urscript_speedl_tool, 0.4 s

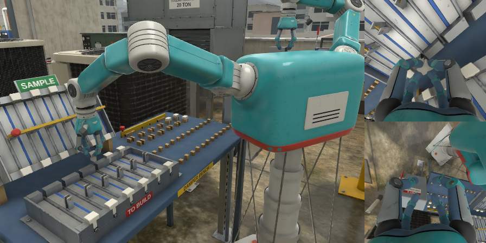R 467 92 1247, -1 100 0, -90 0 -43, 40, tips 0 -27 123, 26 0 123, 0 26 123, -26 0 123. L -302 384 781, 0 100 0, -56 0 -83, 20, tips 0 16 122, 14 0 121, 0 -18 122, -14 0 121. Base. Camera 488, 0 34 94, 100 1 0

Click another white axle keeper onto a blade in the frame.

speedl(in_tool([0.000, 0.000, 0.000, 0.00, 0.00, 0.00]), a=5) # right
rq_move(174) # right
set_thumb([0.000, 0.000, 0.000]) # right
set_index([0.000, 0.000, 0.000]) # right
set_middle([0.000, 0.000, 0.000]) # right
set_ring([0.000, 0.000, 0.000]) # right
speedl(in_tool([0.000, 0.001, 0.005, 0.00, 0.00, 0.00]), a=5) # left
rq_move(244) # left
set_thumb([0.000, 0.000, 0.000]) # left
set_index([0.000, 0.000, 0.000]) # left
set_middle([0.000, 0.000, 0.000]) # left
set_ring([0.000, 0.000, 0.000]) # left
set_base([0.000, 0.000, 0.000])
